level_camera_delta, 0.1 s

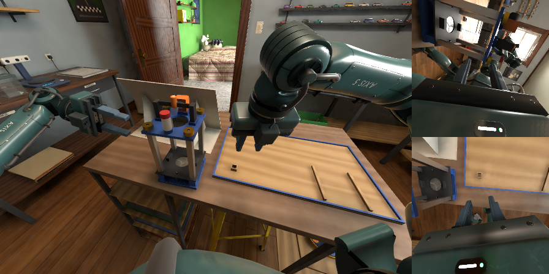R 105 231 261, -1 95 30, 100 0 1, 37. L -226 216 330, 95 25 -17, 26 -97 0, 42. Base. Head -13 38. Camera 433, 0 61 79, 100 0 0

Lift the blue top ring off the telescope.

R500500500 L513494507500504482500 B500500500
